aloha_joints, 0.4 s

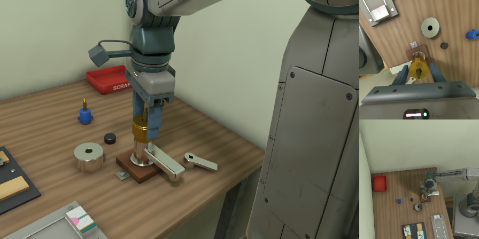R joints -4 1 -4 117 0 62 -92, 432 -1 108, 1 0 -100, 100 3 1, 57. Torso joints 393. Camera -28 205 452, 72 -44 -54, -45 -88 12
[-0.071, 0.015, -0.075, 2.044, 0.003, 1.074, -1.609, 0.52, 0.393]

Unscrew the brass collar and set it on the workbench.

[-0.075, 0.015, -0.081, 2.046, 0.005, 1.071, -0.739, 0.52, 0.393]
